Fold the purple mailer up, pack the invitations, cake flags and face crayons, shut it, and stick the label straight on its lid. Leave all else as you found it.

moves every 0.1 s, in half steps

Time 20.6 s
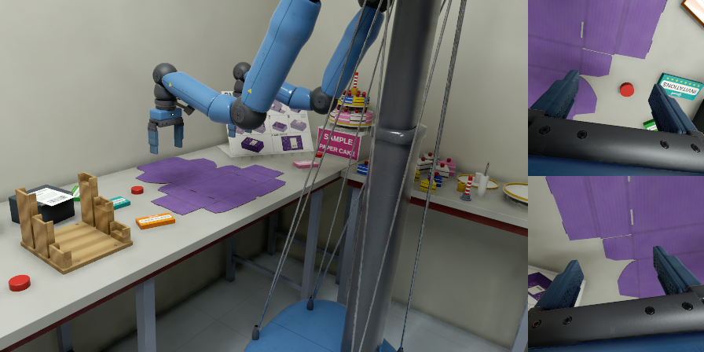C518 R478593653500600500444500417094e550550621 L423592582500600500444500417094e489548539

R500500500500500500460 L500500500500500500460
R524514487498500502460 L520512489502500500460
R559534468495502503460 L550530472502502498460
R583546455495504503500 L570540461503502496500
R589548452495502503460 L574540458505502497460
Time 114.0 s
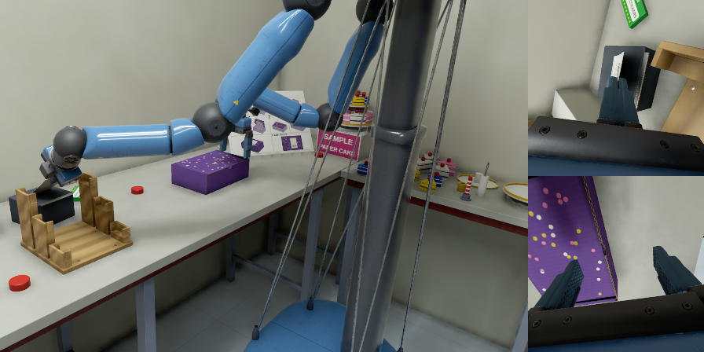C518 R476600610499600501583501445094e554562609 L363596519449561561558577472000e469549505

L500452500
L500456500
L500474500
hold
hold
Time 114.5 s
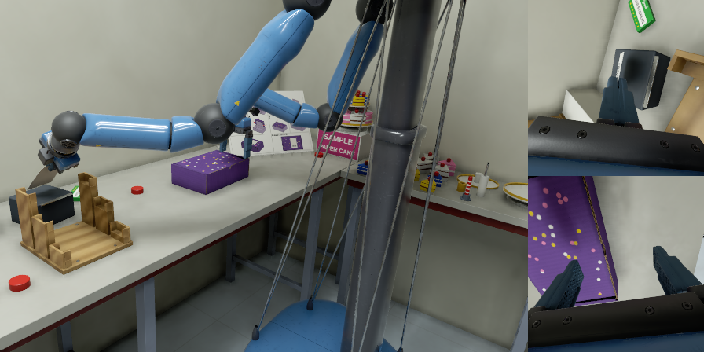C518 R476600610499600501583501445094e554562609 L363588519449561561558577472000e470550505

hold
R469484534501500504460 L534496535
R439470566503500506460 L569494570502502502500
R429464579505500507460 L583496584501504504500
R431466579505500507460 L583494584501504504500
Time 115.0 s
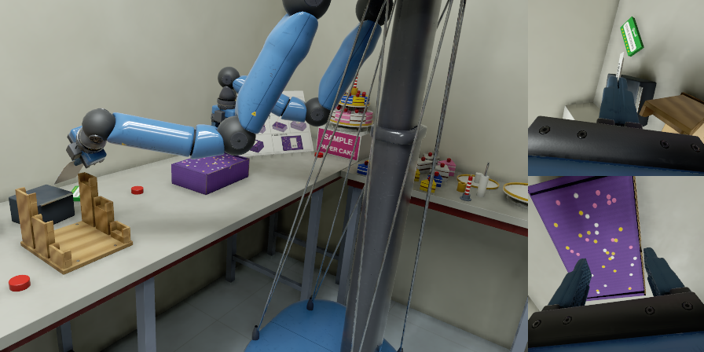C518 R464594624495600504583506445064e545559612 L377588533448560562556578472000e483558511

R429466577505500509460 L581494584504504503500
R429464575505500509460 L582496582504506503500
R429464575505500507460 L582496580503506505500
R434466572505500505467 L580496581
R462480543 L580496581502504502500
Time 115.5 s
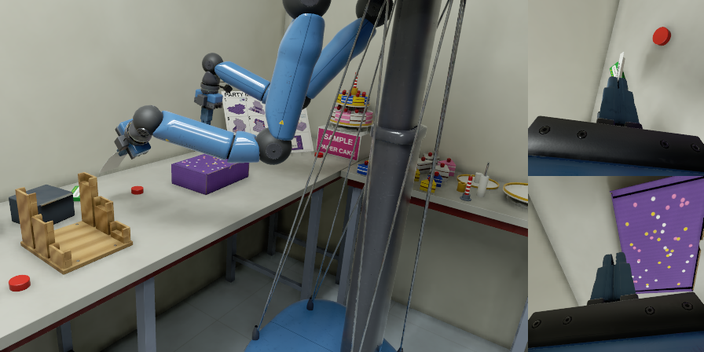C518 R445585644489599508583513445000e527548621 L399586556449557564553580472000e506565519

R490492513 L580496581503506505500
R500498500 L580496581
L580498581502504502500
L578502583504504503500
L575506585503504505500
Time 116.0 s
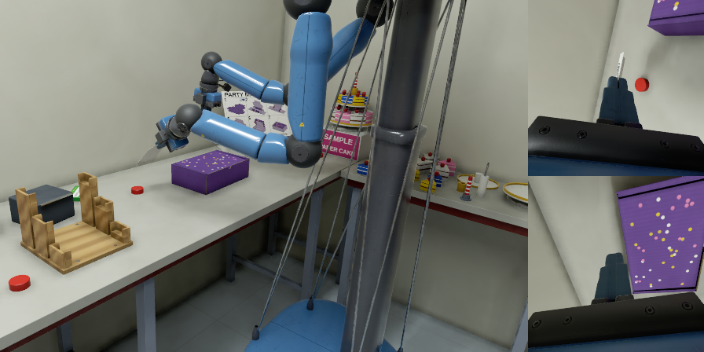C518 R445585645489599508583513445000e526547622 L422586579450554567549582471000e526566518

L573508585501506504500
L573508585502506502500
L575508585504504503500
L575508585504504503500
L573508585502504502500
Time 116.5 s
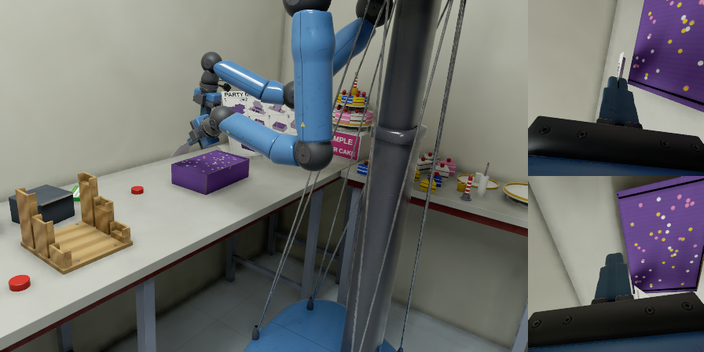C518 R445585645489599508583514445000e526547622 L443589603451551570546584471000e532565509

L573510587502504502500
L573510589
L568506582
L542504548
L514502514
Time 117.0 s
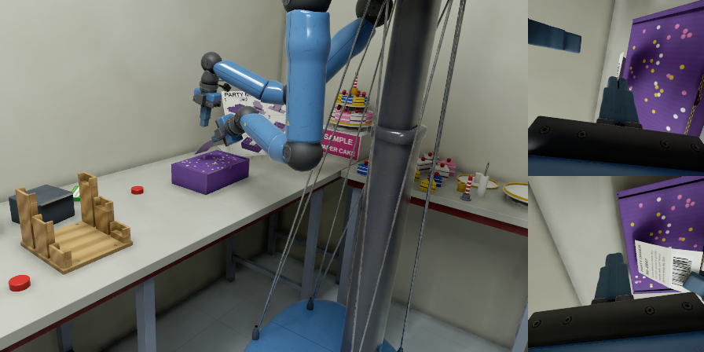C518 R445585645489599508583513445000e526547622 L458591621451550571544585471000e525565509

hold
hold
hold
hold
hold
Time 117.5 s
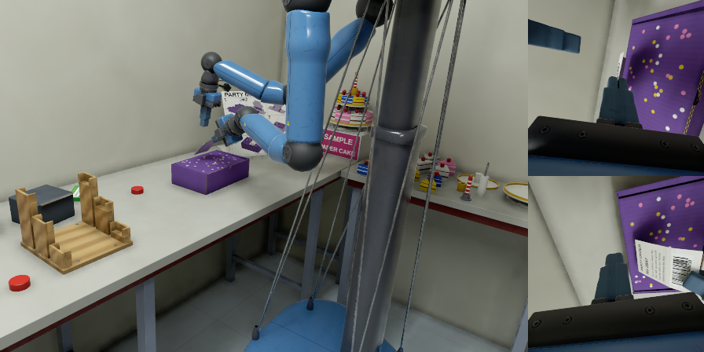C518 R445585645489599508583513445000e526547622 L458591621451550571545585471000e525565509

hold
R506520485 L508504513
R510540469 L515508524
R511548463 L512518518
R511548465 L507530505
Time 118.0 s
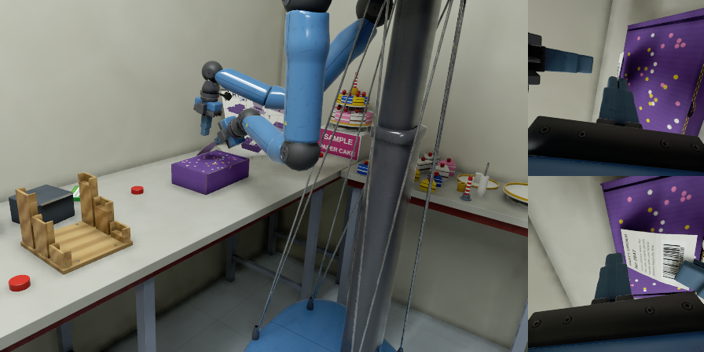C518 R446594638489599508583513445000e529550619 L460594625451550571545585471000e524565511

R512550471 L513538494
R511552477 L520544487
R514556484500500502500 L518544486
R514556490 L513540492
R509550495 L506524497
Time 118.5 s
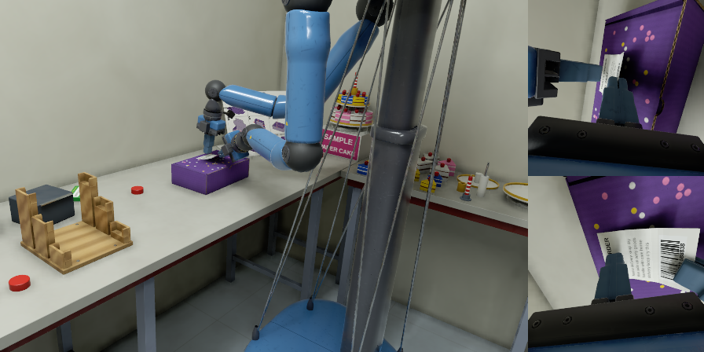C518 R450609634489599508582514445000e535554616 L464605622451550571545585471000e524565508

R502540498
R500524500
L500500500500500500514
hold
hold
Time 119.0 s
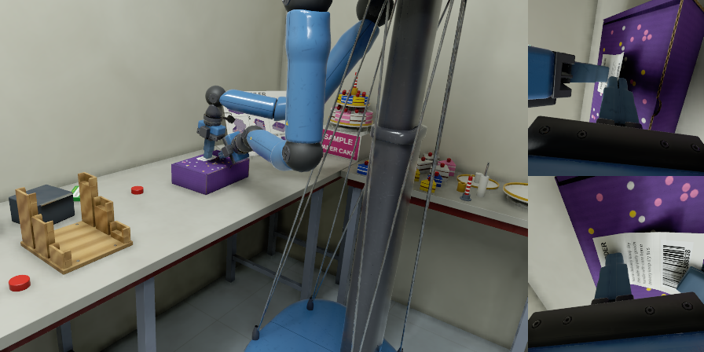C518 R450612634488599508582514445000e536554616 L464606622451550571544585471005e524565508

hold
hold
hold
L500498498
L511492491
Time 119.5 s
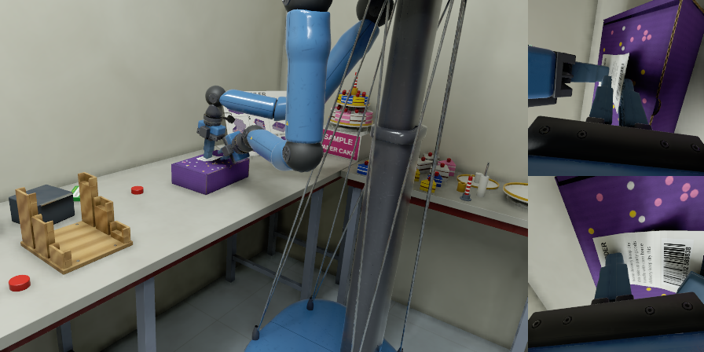C518 R450612634488599508582514445000e536554616 L465605622451550571545585471014e525565507

L527486481
L540478471
R502504498 L545470464500500500536
R507490495 L521474446
R518476488 L491478430
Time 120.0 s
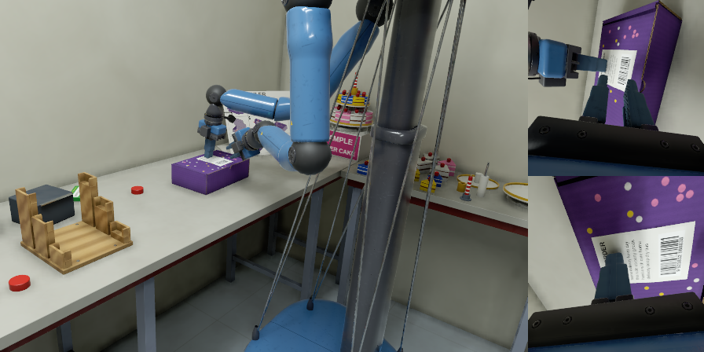C518 R451611633488599508582514445000e536555616 L473599610451551571545584471031e528562495

R533480478 L470478423
R544496470 L462476426
R531514480 L457476430
R509526495 L456480438
R500520500 L471488464
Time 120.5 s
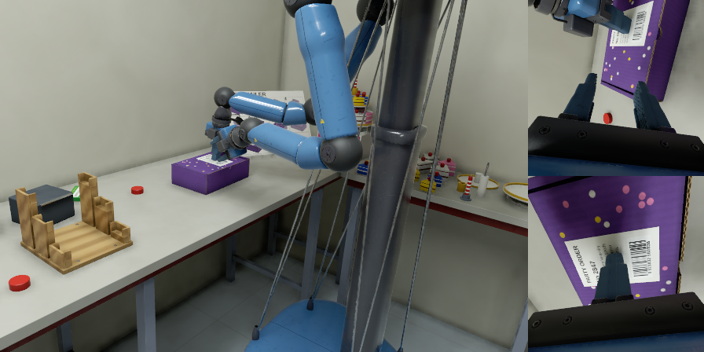C518 R458612628488599508582514445000e544558613 L462593591451550571545585471050e545558491

R500504500
R506488497
R515474490
R533480478 L502500498
R544498470
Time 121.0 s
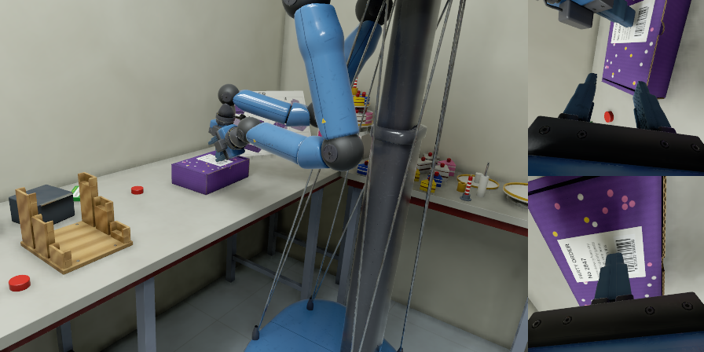C518 R463609625488599508582514445000e548560612 L462593591451550571545585471050e546558492

R531516480
R509524493
R500520500
R498502502
R500470502
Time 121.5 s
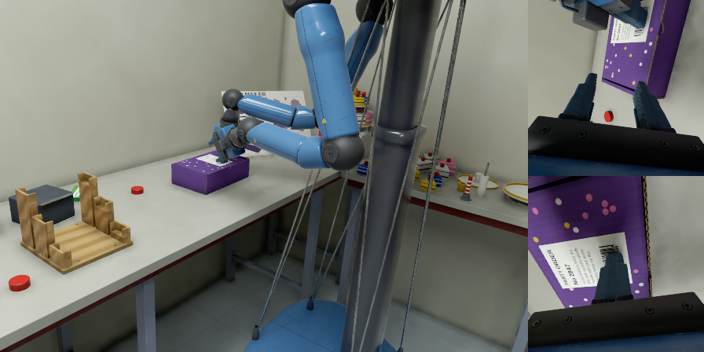C518 R466612623489599508582514445000e552562611 L462593591451550571545585471050e546558492

R500438502500500500540
R505420507500500500540
R514420518500500500540 L500498500
R529440542500500500540
R542464564500500498540
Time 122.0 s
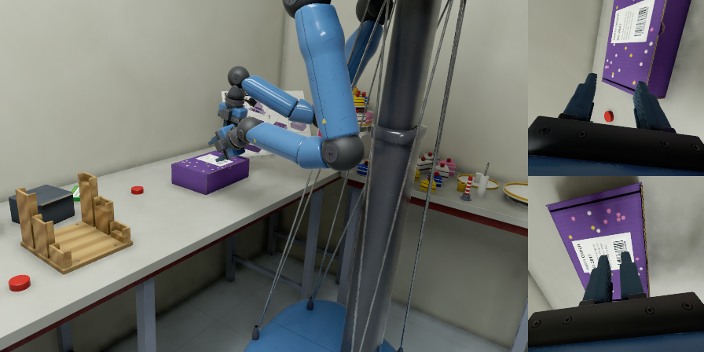C518 R470593630488599508582514445023e551561613 L462593591451550571545585471050e546558492

R548476575500500498534
R547480571
R529488542
R510498514
hold
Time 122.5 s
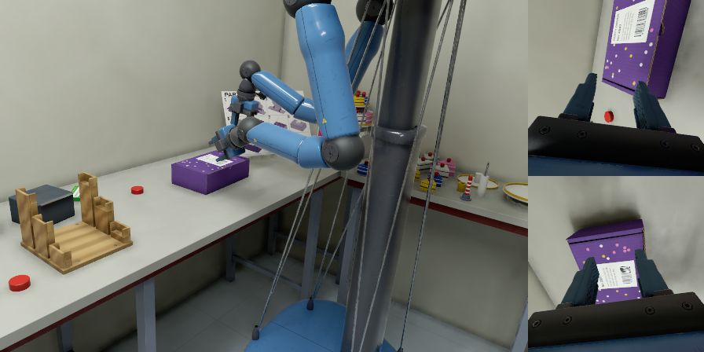C518 R478590642488599508583514445050e556562616 L462592591451550571545585471050e546558492

hold
hold
hold
hold
L502500500
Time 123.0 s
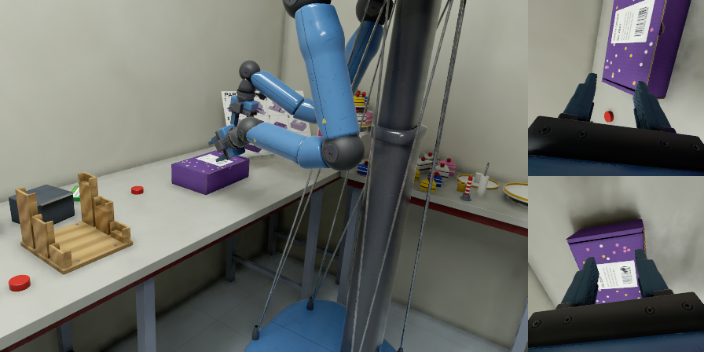C518 R478590642489599508583514445050e556562616 L462592591451550571545585471050e546558492

L502500500
hold
hold
hold
hold
